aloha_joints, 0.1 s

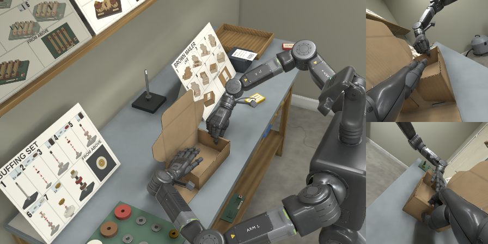R joints 118 35 -128 89 -12 38 99, 511 -61 49, 2 26 -97, 5 96 26, 0, tips 16 37 122, 16 59 124, 7 46 62, -11 43 56, -22 42 51. L joints 67 43 -61 77 126 -64 -61, 531 122 7, -8 -45 -89, -19 88 -43, 29, tips 55 -104 74, 27 -144 96, 4 -153 102, -17 -144 97, -40 -123 86. Torso joints 223. Base. Camera -55 1043 1177, 43 -64 -64, -85 -52 -4
[1.172, 0.743, -1.059, 1.346, 2.196, -1.117, -1.072, 0.31, 0.055, -0.104, 0.074, 0.027, -0.144, 0.096, 0.004, -0.153, 0.102, -0.017, -0.144, 0.097, -0.040, -0.123, 0.086, 2.053, 0.605, -2.233, 1.560, -0.211, 0.668, 1.719, 0.00, 0.016, 0.037, 0.122, 0.016, 0.059, 0.124, 0.007, 0.046, 0.062, -0.011, 0.043, 0.056, -0.022, 0.042, 0.051, 0.223, 0.000, 0.000, 0.000]

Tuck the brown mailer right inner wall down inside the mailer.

[1.161, 0.746, -1.056, 1.348, 2.200, -1.112, -1.080, 0.31, 0.056, -0.104, 0.074, 0.027, -0.143, 0.097, 0.004, -0.153, 0.102, -0.017, -0.144, 0.097, -0.040, -0.123, 0.086, 2.058, 0.607, -2.233, 1.565, -0.210, 0.672, 1.727, 0.02, 0.016, 0.035, 0.122, 0.016, 0.059, 0.122, 0.007, 0.046, 0.062, -0.011, 0.043, 0.056, -0.022, 0.042, 0.051, 0.223, 0.000, 0.000, 0.000]
